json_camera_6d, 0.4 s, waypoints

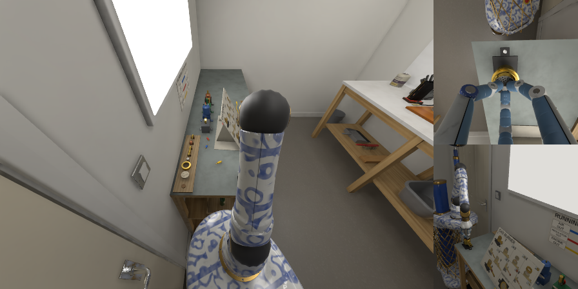R 156 156 779, 0 70 71, -85 -38 37, 7, tips 0 -14 145, 9 5 146, -9 5 146. Base. Camera 759, 0 -70 -71
{"arm": {"position": [0.156, 0.156, 0.779], "rotation": [-0.525, 0.607, -0.597, -0.851, -0.376, 0.366], "gripper": 0.007, "thumb": [0.000, -0.014, 0.145], "index": [0.009, 0.005, 0.146], "middle": [-0.009, 0.005, 0.146]}, "base": [0.000, 0.000, 0.000]}

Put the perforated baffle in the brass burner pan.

{"arm": {"position": [0.156, 0.165, 0.789], "rotation": [-0.523, 0.609, -0.596, -0.852, -0.375, 0.365], "gripper": 0.000, "thumb": [0.000, -0.009, 0.143], "index": [-0.002, 0.001, 0.140], "middle": [0.001, 0.000, 0.140]}, "base": [0.000, 0.000, 0.000]}
